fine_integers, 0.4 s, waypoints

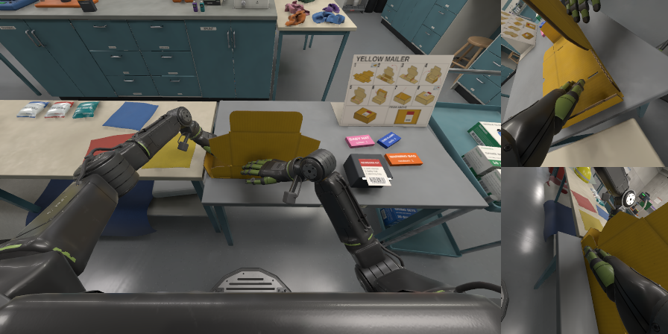R 406 -60 878, 1 3 -100, 55 83 3, 30, tips 55 104 74, 26 144 97, 4 153 101, -18 145 97, -39 121 88. L 585 166 808, -1 17 -98, -11 98 17, 30, tips 55 -104 75, 27 -143 96, 4 -154 102, -17 -142 101, -40 -122 85. Base. Head 0 54. Camera 92 -1 1429, 59 0 -81, 0 -100 0
40552,-6034,87837,9087,30022,450,2967,5530,10379,7406,2633,14352,9657,398,15341,10141,-1763,14516,9709,-3861,12112,8775,58529,16587,80820,-1715,31210,2730,2985,5510,-10367,7477,2689,-14342,9641,411,-15362,10158,-1735,-14225,10099,-3956,-12238,8544,0,0,0,-11,9439

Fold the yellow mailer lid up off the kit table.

45972,-6990,87611,9947,30253,-2029,2967,5532,10373,7412,2665,14312,9705,398,15304,10187,-1779,14485,9714,-4165,12448,8300,58262,17325,79683,-1785,31308,3879,1466,5518,-10363,7479,2685,-14343,9639,257,-13167,11952,-1777,-14528,9662,-3955,-12248,8533,3,0,2,-17,9437
